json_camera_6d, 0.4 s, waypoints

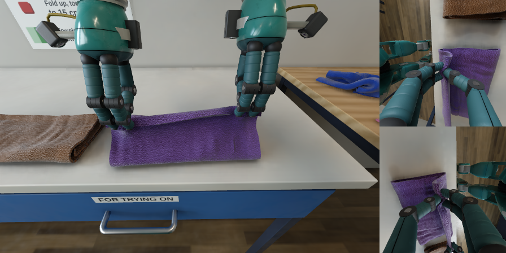R 94 -32 256, -1 92 40, -2 40 -92, 0, tips 0 -11 144, 12 3 147, -12 4 146. L -108 -12 245, -1 92 40, 2 -40 92, 0, tips 0 9 145, 12 -5 147, -12 -5 147. Base. Head 0 39. Camera 1055, 0 -78 -63
{"right": {"position": [0.094, -0.032, 0.256], "rotation": [1.000, 0.013, -0.015, -0.019, 0.397, -0.917], "gripper": 0.000, "thumb": [0.000, -0.011, 0.144], "index": [0.012, 0.003, 0.147], "middle": [-0.012, 0.004, 0.146]}, "left": {"position": [-0.108, -0.012, 0.245], "rotation": [-1.000, -0.021, 0.018, 0.025, -0.402, 0.915], "gripper": 0.000, "thumb": [0.000, 0.009, 0.145], "index": [0.012, -0.005, 0.147], "middle": [-0.012, -0.005, 0.147]}, "base": [0.000, 0.000, 0.000], "head": [0.001, 0.680]}

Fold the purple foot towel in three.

{"right": {"position": [0.094, -0.033, 0.285], "rotation": [1.000, 0.012, -0.014, -0.018, 0.359, -0.933], "gripper": 0.000, "thumb": [0.000, 0.012, 0.132], "index": [0.012, -0.017, 0.136], "middle": [-0.012, -0.014, 0.136]}, "left": {"position": [-0.109, -0.012, 0.270], "rotation": [-1.000, -0.021, 0.019, 0.026, -0.366, 0.930], "gripper": 0.000, "thumb": [0.000, -0.015, 0.132], "index": [0.012, 0.016, 0.136], "middle": [-0.012, 0.014, 0.136]}, "base": [0.000, 0.000, 0.000], "head": [-0.001, 0.680]}
